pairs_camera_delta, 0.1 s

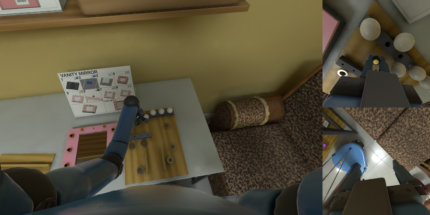R 511 493 595, 0 54 84, 90 37 -24, 94. L -149 96 941, 0 54 84, 77 -54 34, 22. Base. Camera 884, 0 -54 -84

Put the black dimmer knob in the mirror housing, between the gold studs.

R: position x=+0 y=+0 z=+0 | L: position x=-14 y=-17 z=-31 rotation rx=-0.1 ry=+0.0 rz=+0.0 grip=-22 | base forward=+0 left=+0 turn_left=+0.0
